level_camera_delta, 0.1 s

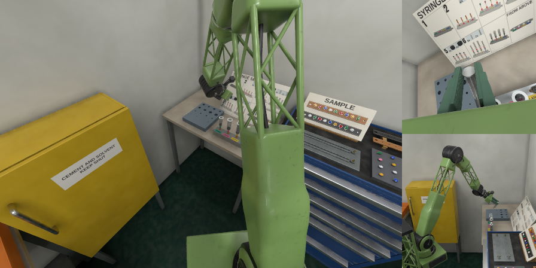R 161 490 832, 49 60 63, 69 18 -70, 21. Base. Head -5 44. Camera 741, 0 69 72, 100 0 0

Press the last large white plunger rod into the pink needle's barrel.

R506486470506527484479 B500500500
